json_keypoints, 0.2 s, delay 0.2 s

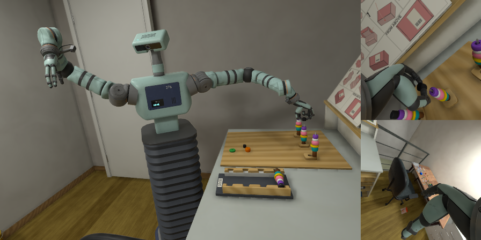R 338 -420 513, 0 0 -100, 100 0 0, 81, tips 13 -10 103, 18 89 104, 3 90 105. L 308 679 151, 0 0 -100, -34 -94 0, 7, tips 15 -25 90, 15 -51 91, 5 -38 55. Base. Camera 1279 -111 565, -95 15 -29, 19 97 -13
{"right": {"points": [338.2, -420.6, 633.5, 288.2, -420.5, 513.3, 388.8, -420.5, 513.6], "thumb": [12.6, -10.4, 103.3], "index": [17.8, 89.0, 104.3], "middle": [3.4, 89.6, 105.3]}, "left": {"points": [307.9, 679.6, 271.4, 303.1, 666.8, 151.4, 312.3, 691.9, 151.4], "thumb": [14.5, -25.0, 90.0], "index": [15.3, -51.0, 91.5], "middle": [5.5, -37.6, 55.0]}, "base": [0.0, 0.0, 0.000]}

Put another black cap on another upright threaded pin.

{"right": {"points": [337.8, -420.9, 633.5, 287.9, -420.7, 513.3, 388.5, -420.7, 513.6]}, "left": {"points": [307.9, 679.7, 271.2, 304.3, 670.0, 151.2, 311.2, 688.8, 151.1], "thumb": [14.5, -27.1, 89.0], "index": [16.3, -46.1, 89.5], "middle": [5.5, -37.6, 54.0]}, "base": [-0.1, 0.0, 0.000]}
